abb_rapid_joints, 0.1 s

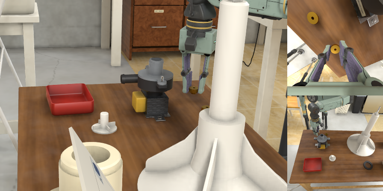R joints -62 98 84 133 80 89 -115, 569 -31 700, -1 0 -100, 69 -73 0, 24. Torso joints 474. Camera 1211 951 1106, -42 -83 -35, -90 44 4
MoveAbsJ [-62.4,97.9,83.7,133.4,79.6,89.1,-114.7], vmax, fine, tool0;
g_MoveTo 23.8;
Set_torso [473.9];

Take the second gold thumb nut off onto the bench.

MoveAbsJ [-62.4,96.9,86.2,134.1,82.2,87.9,-113.1], vmax, fine, tool0;
g_MoveTo 14.9;
